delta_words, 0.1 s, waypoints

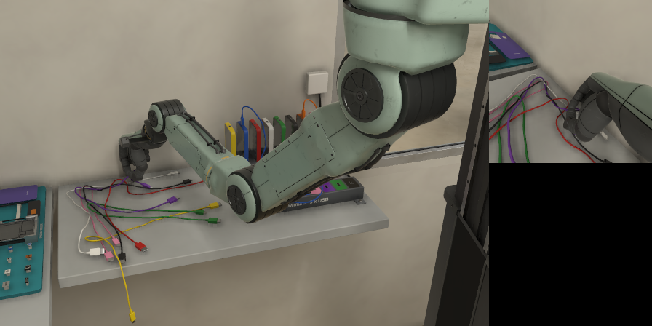R -300 720 1276, -16 99 1, -55 -10 83, 0, tips 23 49 128, 25 61 130, 8 54 75, -13 52 67. Camera 1612, 0 47 88, 100 1 0

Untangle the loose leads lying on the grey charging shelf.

R left 3 up 2 near 19 tipnear 2 cw 16 tipright 1 open 1t505528478i507474477m500500501r500500500
